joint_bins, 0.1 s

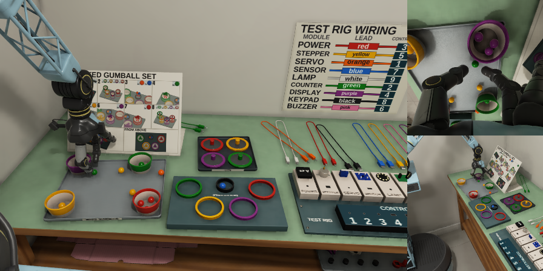R joints -31 52 -20 100 30 33 -8, 712 184 57, 0 0 -100, 100 0 0, 28, tips 0 -27 176, 30 124 157, 0 24 178, -30 122 159. Torso joints 589. Camera -47 -240 679, 84 7 -54, 9 -100 1

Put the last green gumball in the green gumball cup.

129 130 129 128 129 126 128 47 128 128 128 128 128 128 128 128 128 128 128 128 128
